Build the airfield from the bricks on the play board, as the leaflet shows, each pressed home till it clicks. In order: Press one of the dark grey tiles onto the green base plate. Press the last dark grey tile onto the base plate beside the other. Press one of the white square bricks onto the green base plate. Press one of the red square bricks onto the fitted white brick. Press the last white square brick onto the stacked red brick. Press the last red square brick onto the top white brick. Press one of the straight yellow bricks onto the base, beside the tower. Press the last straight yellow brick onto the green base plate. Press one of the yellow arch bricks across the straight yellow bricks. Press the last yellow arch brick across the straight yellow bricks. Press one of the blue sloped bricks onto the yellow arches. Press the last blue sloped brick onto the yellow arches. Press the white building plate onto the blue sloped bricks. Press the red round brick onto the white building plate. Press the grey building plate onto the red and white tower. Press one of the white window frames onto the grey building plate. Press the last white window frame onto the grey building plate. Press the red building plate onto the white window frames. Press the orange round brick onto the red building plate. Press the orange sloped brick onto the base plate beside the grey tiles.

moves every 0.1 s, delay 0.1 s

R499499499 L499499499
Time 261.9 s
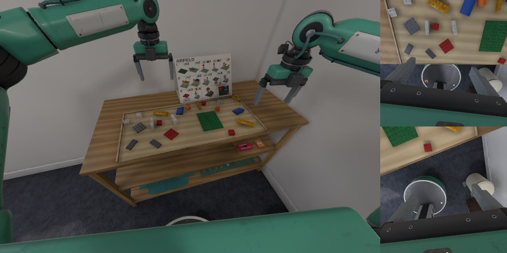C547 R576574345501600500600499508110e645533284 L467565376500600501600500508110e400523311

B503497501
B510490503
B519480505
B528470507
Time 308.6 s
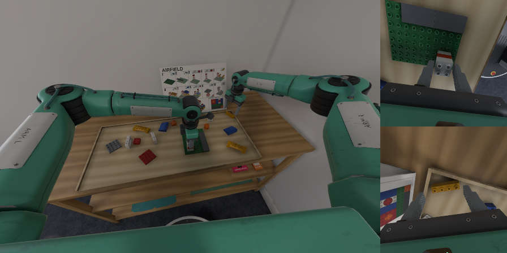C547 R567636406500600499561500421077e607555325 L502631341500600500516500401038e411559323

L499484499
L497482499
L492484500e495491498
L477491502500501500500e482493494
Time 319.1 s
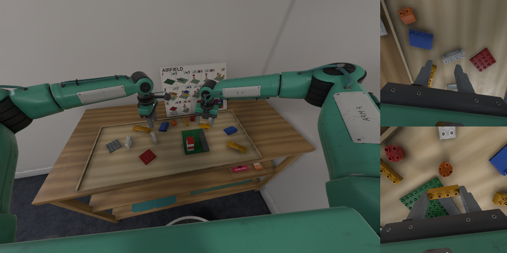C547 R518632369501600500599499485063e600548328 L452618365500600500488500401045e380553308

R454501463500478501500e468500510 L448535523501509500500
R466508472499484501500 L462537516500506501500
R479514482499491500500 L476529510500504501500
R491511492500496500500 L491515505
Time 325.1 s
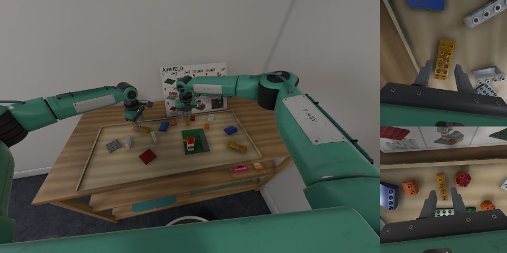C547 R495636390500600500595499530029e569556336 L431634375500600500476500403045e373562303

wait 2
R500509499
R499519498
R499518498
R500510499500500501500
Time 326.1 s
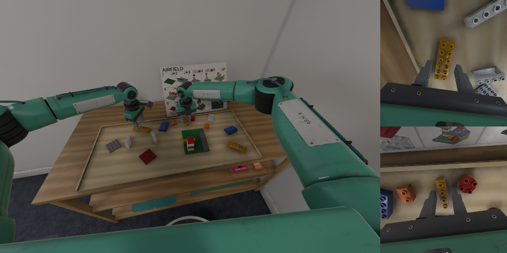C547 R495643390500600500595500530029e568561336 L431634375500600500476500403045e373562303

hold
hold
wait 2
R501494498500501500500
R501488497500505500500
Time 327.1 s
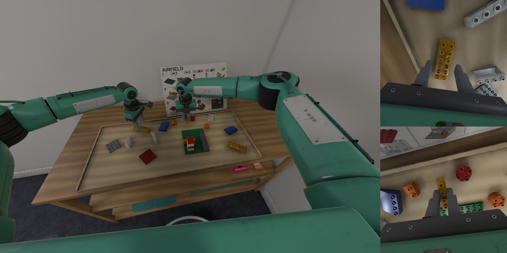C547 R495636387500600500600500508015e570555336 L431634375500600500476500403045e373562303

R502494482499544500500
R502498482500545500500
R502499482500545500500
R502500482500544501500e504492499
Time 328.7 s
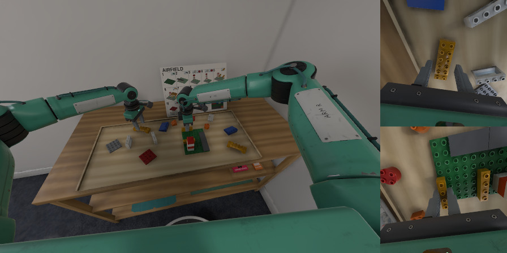C547 R496640371500600500516500401015e576549335 L431635375500600500476500403045e373562303

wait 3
R500501498
R500500498
hold
R500500499
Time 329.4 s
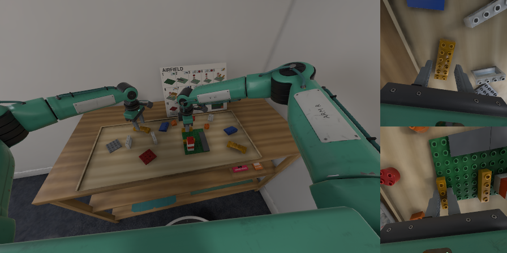C547 R496641371500600500516500401015e576550335 L431635375500600500476500403045e373562303

hold
R501501499
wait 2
R501502499
R501504499
R501508499
R501511499
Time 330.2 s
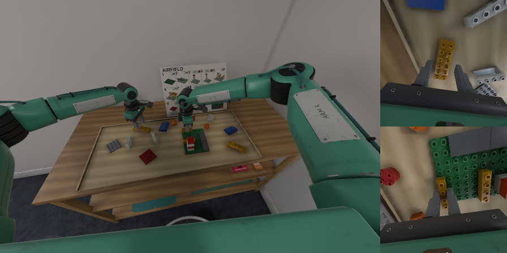C547 R496641371500600500516500401015e576550335 L431635375500600500476500403045e373562303

R501509499
hold
hold
R501504499 L501510500
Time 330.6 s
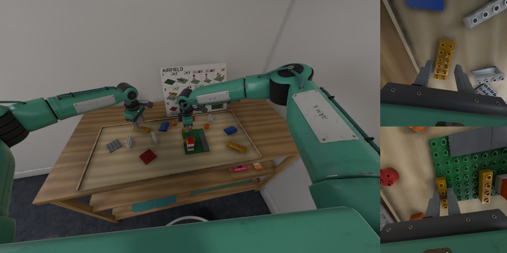C547 R496642371500600500516500401015e575551336 L431635375500600500476500403045e373562304

R501500499 L501519500
R501499499 L500517499
L500509498
L500503498501500500500
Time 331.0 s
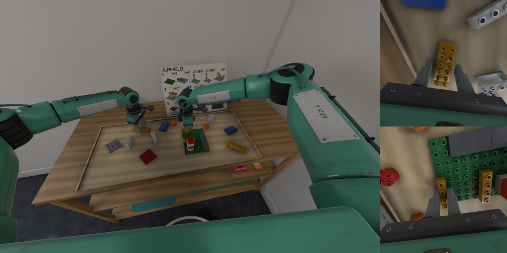C547 R496641371500600500516500401015e576550335 L431641375500600499476499403045e374565303

L501500499
hold
R501499499500500500510 L501499499500500500474
R501499499500500500508
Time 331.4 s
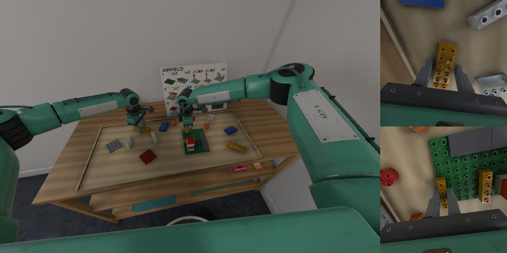C547 R496642371500600500516500401015e576550335 L431642375500600500476500403045e374566303

hold
hold
hold
hold
R501487499
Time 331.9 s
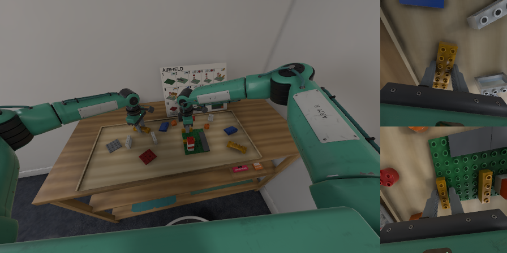C547 R496642371500600500516500401023e576550335 L431642375500600500476500403030e373566303

R503476498500502500500e502486498 L501497499
R511478495500510500500 L501486499e501492501
R521486491500519500513e507493499 L502473499e501486501
R532493486500529500500e530491492 L510465498500505500500e503485503
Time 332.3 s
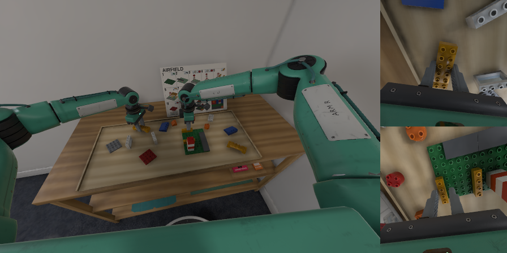C547 R499634369500600500505500400023e579545334 L431638375500600500476500403030e374565303

R541497483500538501537e538490489 L521466495500511500500e507487507
R545498482500542500500e538489487 L539476491500519501500e515491514
R546500482499543500530e537492486 L554492487500527500500e526498518
R545500482499543500500e536492484 L561499486500531500500e532501521
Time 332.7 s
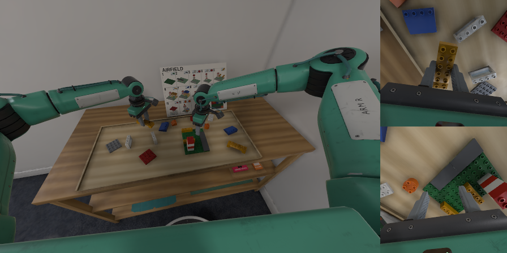C547 R517633363500600500450500413071e594539329 L443626372500600500455500411030e376558306

R544500482500543500528 L564499485500533500500e535501523
R544500481500543500500 L565499484500534500500e539502523
R544499481499542500500e540504478 L564499485500533499500e541503522
R544499482499542499500e543513476 L562499486500532499500e542504521
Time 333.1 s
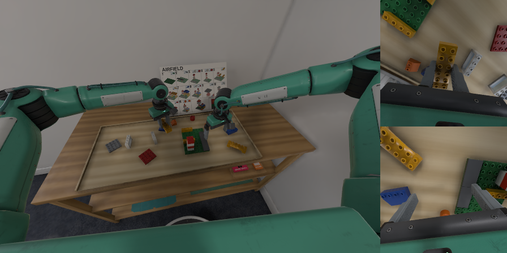C547 R537632355499600501407500463110e611535320 L471626365500600500417500445030e391557315

R543500483499542499500e540512474 L557501487500529500500e542504517
R542500483499541500500e540515470 L542510489500522500500e533509512
R538499484500538500500e536515470 L526515493500514499500e522511508
R528505487500529499500 L511511496500506499500
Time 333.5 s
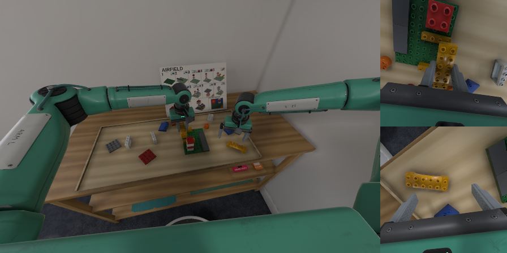C547 R555633348499600500403499525110e629541307 L493629360499600500402499481030e407559322

R516509492499518499500
R507507496499508499500
hold
hold
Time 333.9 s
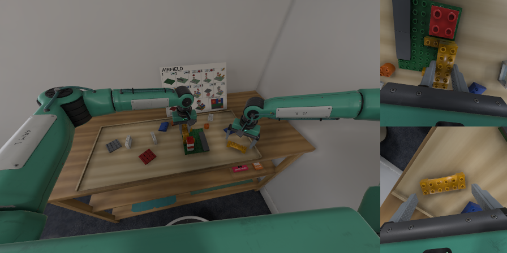C547 R563636345500600500412500547110e637544300 L495631360500600500401500484030e410561323

R499498499500500500500
hold
hold
L498500499
R498499499 L497500499
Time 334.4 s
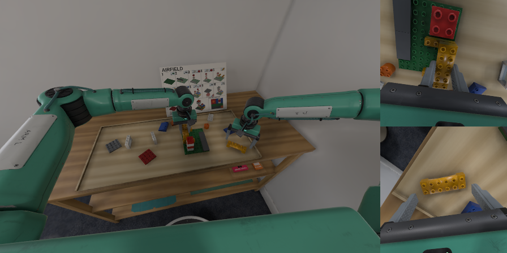C547 R562636345500600500412500547110e637544300 L495631360500600500401500483030e410561323

hold
hold
hold
L500503500500501500500
L500507501
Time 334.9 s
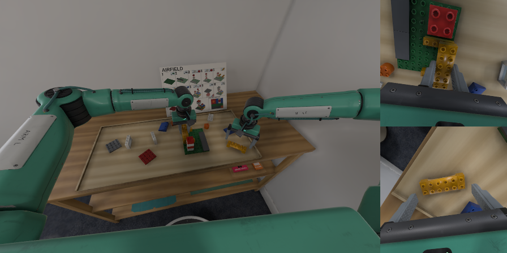C547 R562636345500600500412500547110e637544301 L494632360500600500401500483030e409561323

L499507500
L499504500501500500500
hold
L499500499
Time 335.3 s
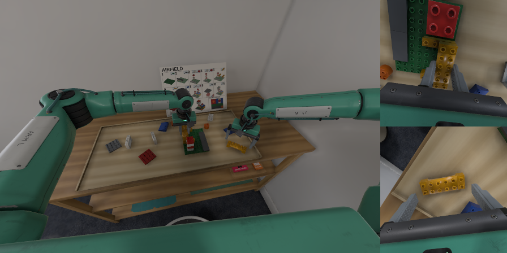C547 R562636345500600500412500547110e637544300 L494634360500600500401500484030e410563323

R499499499
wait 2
L499502499
L499504499
L499508499
L499511499
L499509499
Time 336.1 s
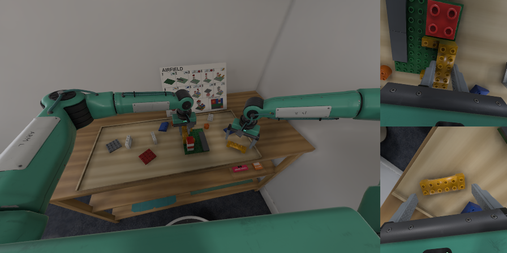C547 R562636345500600500412500547110e637544301 L494635361500600501401500484030e410564323

hold
hold
R500502502 L499504499
R501506503 L499500499
R501510502 L499499499
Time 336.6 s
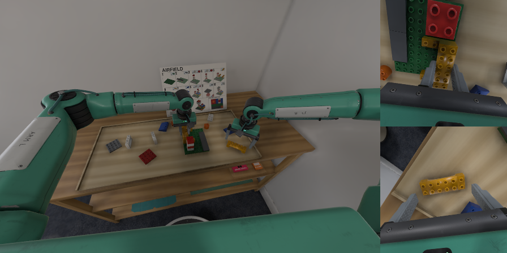C547 R562636345500600500412500547110e637545302 L494635361500600501401500484030e410564324

R500511500e498510504
R500510499e501512502
R500508499e500512502
R499504499
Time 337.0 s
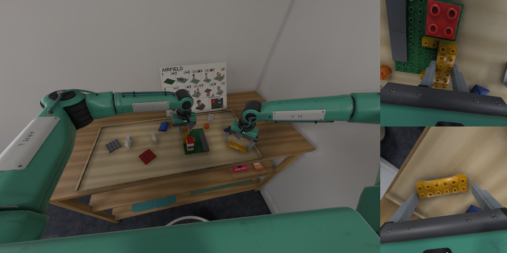C547 R563641346500600500412500547110e637549302 L494635360500600501401500484030e410564323

hold
hold
R500499499501500500474 L499499499500500500510
R500499499 L499499499500500500508
